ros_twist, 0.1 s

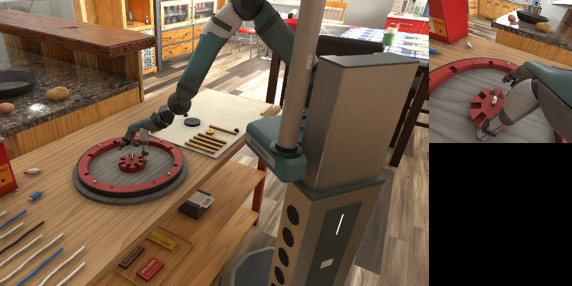R 261 546 62, -27 39 -88, 83 56 0, 72, tips 15 -12 123, 15 105 124, 6 44 74. Base. Camera -662 643 617, 80 -34 -49, -37 -93 5

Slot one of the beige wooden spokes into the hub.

twist: {linear: {x: 0.189, y: -0.075, z: 0.063}, angular: {x: -0.20, y: -0.29, z: -0.01}}
gripper: {position: 0.053}
thumb: {thumb_x: 0.000, thumb_y: 0.060, thumb_z: 0.000}
index: {index_x: 0.000, index_y: -0.060, index_z: 0.000}
middle: {middle_x: 0.000, middle_y: 0.000, middle_z: 0.000}
cmd_vel: {linear: {x: 0.000, y: 0.000}, angular: {z: 0.00}}
